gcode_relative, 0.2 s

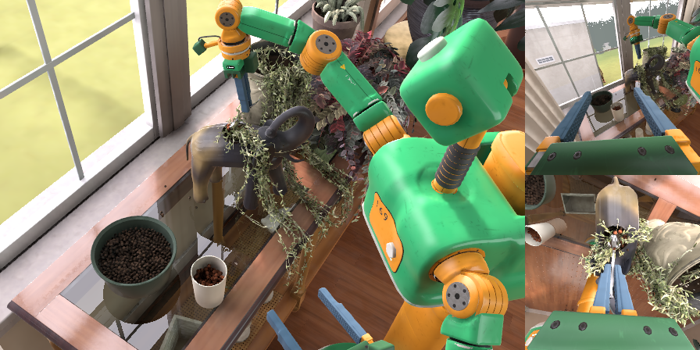R 309 -414 323, -18 11 -98, -51 -86 0, 6. L 344 149 404, 29 -94 -17, -96 -28 -8, 80. Camera 524 484 1089, -20 -65 -73, -97 22 7

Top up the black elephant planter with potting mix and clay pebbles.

T1 G91 G1 X3.4 Y-1.5 Z-0.8 A0.0 B0.0 C0.0 S0.0
